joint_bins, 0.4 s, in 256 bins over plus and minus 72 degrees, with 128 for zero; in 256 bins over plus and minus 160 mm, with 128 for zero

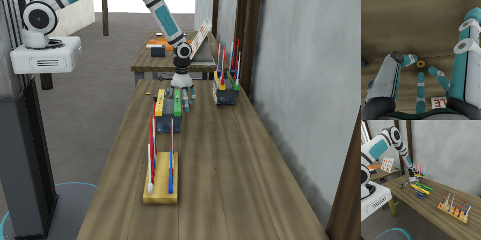R joints -6 53 96 0 31 -14, 607 61 25, 0 0 -100, 94 34 0, 38, tips 0 -26 147, 110 -36 132, 16 22 147, -16 22 147, -113 -37 129. Torso joints 714. Base. Camera 361 -1269 561, 16 89 -42, 98 -17 2

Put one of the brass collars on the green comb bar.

128 131 127 128 126 128 35 128 133 128 128 128 128 126 125 128 130 125 128 128 128 128 128 128 128 128
